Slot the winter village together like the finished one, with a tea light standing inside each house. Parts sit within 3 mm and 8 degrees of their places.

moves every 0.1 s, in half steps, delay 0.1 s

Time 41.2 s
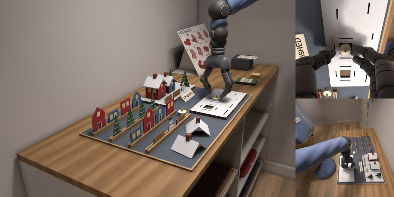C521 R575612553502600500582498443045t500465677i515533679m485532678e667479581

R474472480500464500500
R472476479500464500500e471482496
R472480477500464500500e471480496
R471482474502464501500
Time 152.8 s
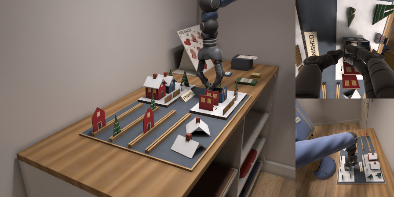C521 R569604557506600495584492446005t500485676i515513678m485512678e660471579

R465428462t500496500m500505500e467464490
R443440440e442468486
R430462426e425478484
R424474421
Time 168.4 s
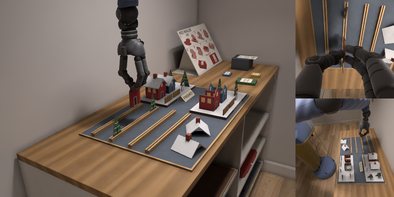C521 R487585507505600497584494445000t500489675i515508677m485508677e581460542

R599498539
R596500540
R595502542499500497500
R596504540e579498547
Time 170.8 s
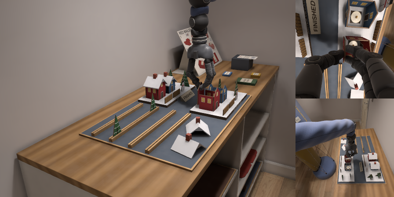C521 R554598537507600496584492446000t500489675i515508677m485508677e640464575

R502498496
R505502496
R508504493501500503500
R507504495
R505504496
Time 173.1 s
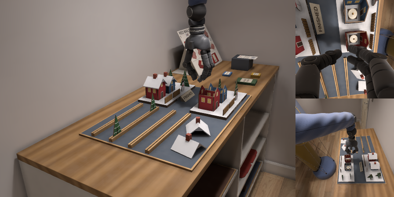C521 R549586536506600497573494431014t500481676i515517678m485517678e638458573

R401486488502532496500t500499501e411498468
R399502487501532498500
R400510485503532499500
R404522485503532499500
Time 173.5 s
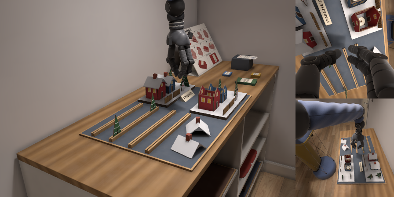C521 R528583534508600496554492416015t500480677i515518678m485518678e619457566

R406532486501532498500
R412544489501532498500
R420552490503532499500
R444558491503526499500e438548468
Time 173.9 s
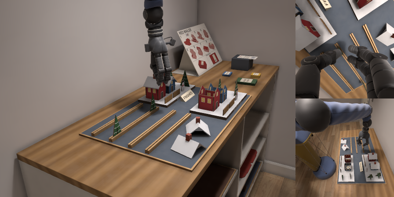C521 R508590531509599495533492406016t500480677i515518678m485518678e600465558

R469558495503518499500
R487546498502510501500
R499532497
R504516497
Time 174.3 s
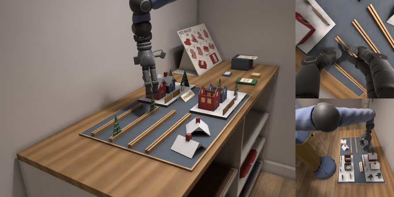C521 R500602530510599494518492402016t500480677i515518678m485518678e591474553

hold
hold
R499496497
Rt500505500i500497500m500496500
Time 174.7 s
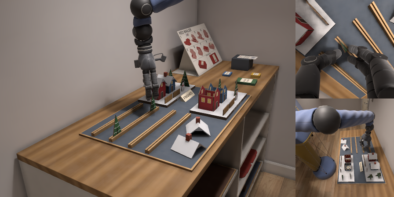C521 R500604530510599494518493402016t500480677i515518678m485518678e591475554

Ri500496500
Rt500505500i500496500m500496500
Rt500505500i500496500m500495500
Rt500505500i500496500
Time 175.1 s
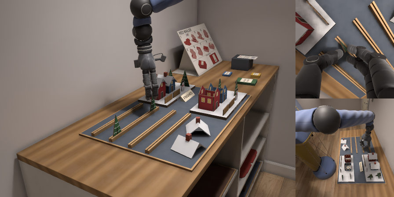C521 R500604531509599494518493402007t500485677i515515678m485515678e591475554

Rt500505500i500496500m500495500
Rt500504500i500496500m500495500
Ri500496500
Rt500503499i500499500m500499500
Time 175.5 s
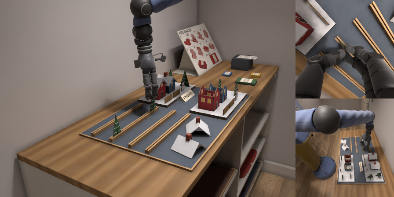C521 R500604531509599494518493402000t500491677i515511678m485509678e591475554

Rt500508497i500495498m500496498
Rt500512494i500492496m500493496
R502496496t500512494i500490495m500492496
R502492496t500511494i500489495m500491496
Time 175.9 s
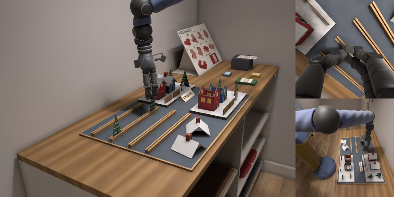C521 R500604531509599494518493402000t500494676i515509678m485506677e591475554

R502476496500498500500m500492497
R507458499500494500500t500510495i500490496
R532446507500482500500
R559444517500470500500
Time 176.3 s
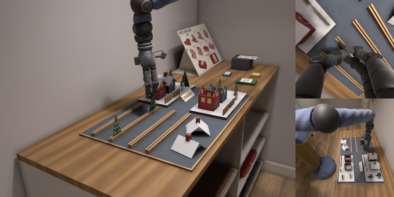C521 R500600531509599495520493402000t500495675i515509677m485505677e592473554

R578450524500464500500
R585458528500462500500e567458532
R587466527499462497500e568464530
R587468527499464497500e569468528
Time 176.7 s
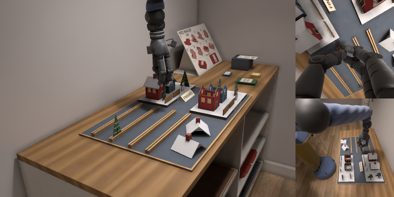C521 R515590536510599497543493410000t500495675i515509677m485505677e606463561

R587472527499464497500e571472527
R589474528499462497500e574476527
R590474526499462497500e576474523
R592476527501462498500
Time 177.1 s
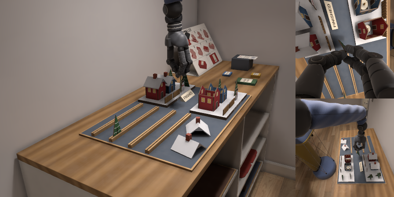C521 R534584542511599499566492426000t500495675i515509677m485505677e622456567

R590476526501464498500
R591480528499464497500
R591480528499462497500
R592482527499462497500e587490515
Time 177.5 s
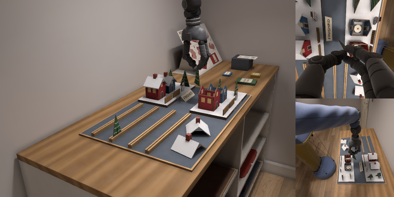C521 R553580549511599502584492446000t500495675i515509677m485505677e640451572

R592484527501464498500e590488512
R592486527501464498500
R592486527501462498500
R591488528501462498500
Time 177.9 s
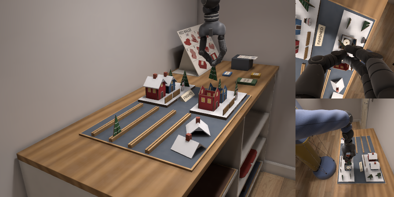C521 R573577555510599505595491471000t500495675i515509677m485505677e661449574

R593492529501464498500
R592498527499464497500e596520502
R585508523500466496500t500510496i500489495e589520501
R570516520502470496500e576526501
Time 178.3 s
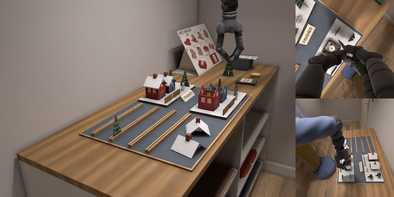C521 R592576562509599507600491499000t500495675i515509677m485505677e683452576

R544524511501480498500e547526501
R519526503501490498500
hold
R499502497
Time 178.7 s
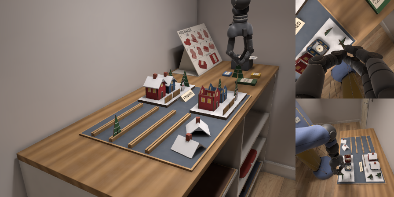C521 R602581565509599508598490514000t500495676i515509677m485505677e693456576

hold
hold
hold
hold
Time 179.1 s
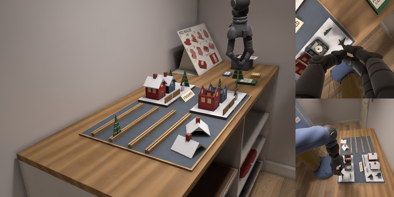C521 R603582565509599509598489514000t500495676i515509677m485505677e693456576

R497498496502498505500
R497498496504496509500
R500500496
R499504497
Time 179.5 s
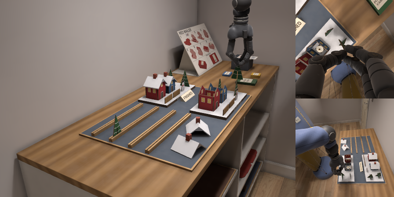C521 R602582565506599510598492516000t500495676i515509677m485505677e695457576

R499514497
R499524497
R499530497
R502532496
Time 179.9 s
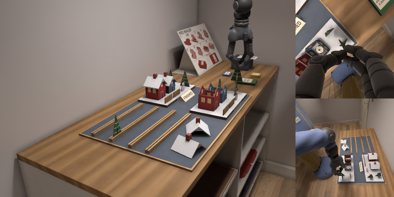C521 R602585565505599511598493516000t500495676i515508677m485505677e695459576

R502522496
hold
hold
hold
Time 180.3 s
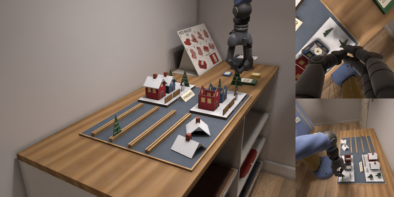C521 R602590565505599511598493516000t500495676i515508677m485505677e694461577

R502500496499502502500
R501504498496504503500
R501508498496504503500e519524503
R502510496e512528504
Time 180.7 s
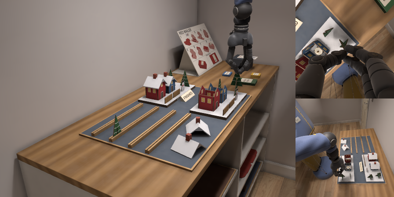C521 R602590565504599509599494514000t500495676i515508677m485505677e695462577

R502512496e507524504
R499512497e507518504
R499510497
R501510498
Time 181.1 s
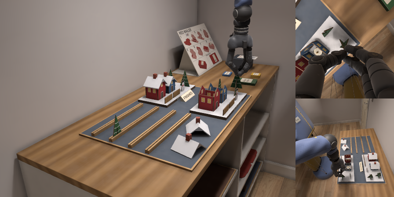C521 R602593565504600509599495514000t500495676i515508677m485505677e696466577

R502510496
R502510496
R501512498
R501512498
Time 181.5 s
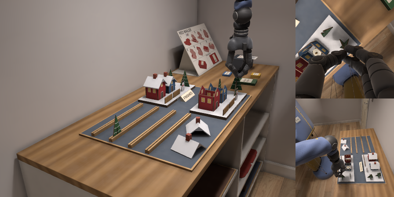C521 R602595565504600509599495514000t500495676i515508677m485505677e695467578

R501510498
R501510498
R501510498
R502508496
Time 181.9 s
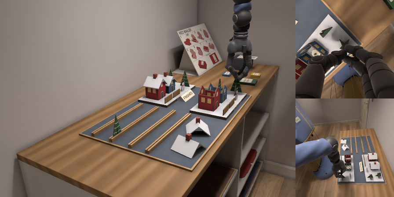C521 R602598565504600509599495514000t500495676i515508677m485505677e695468578

hold
hold
hold
R501498498500488500500t500505498i500494498m500496499
R502498496500476500500t500500499i500499500m500499500
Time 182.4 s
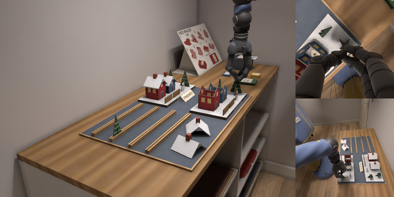C521 R602599565504600509599495514000t500495676i515508677m485505677e695469578

R504498497500476500500t500499500i500501500m500501500e518516500
R504498497500480500500t500498500i500503500m500503500e524526501
R502498496500488500500t500497500i500504500m500504500
R501498498500498500500t500490500i500509500m500509500
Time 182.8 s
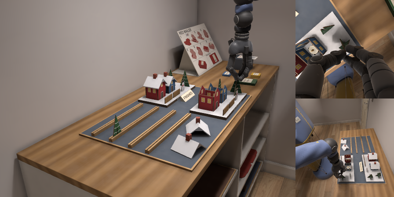C521 R603599565503600509595495530000t500493676i515510678m485507677e697471578

R499496502499514502500t500489500i500508500
R499496506496528503500t500492500i500504500
R501496507495534502500i500500501m500503501
R501498507493534501500m500502501
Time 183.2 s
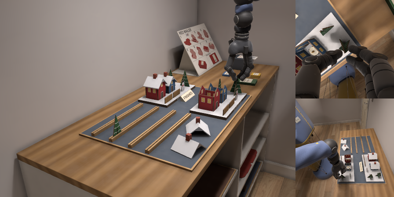C521 R603599566502600508598496522012t500482676i515518678m485515677e698472578

R501498507494534504500
R500498509494534504500
R501498507495534502500
R501500507495532502500
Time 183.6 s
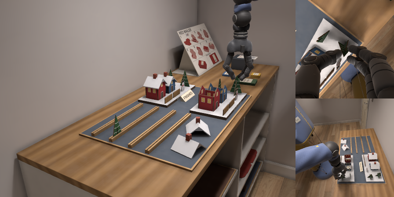C521 R603599568502600501600498494013t500481676i515517678m485516678e701475578

R501512503497520501500
R501524498e495508502
R499526497e492506503
R499520497e495508502
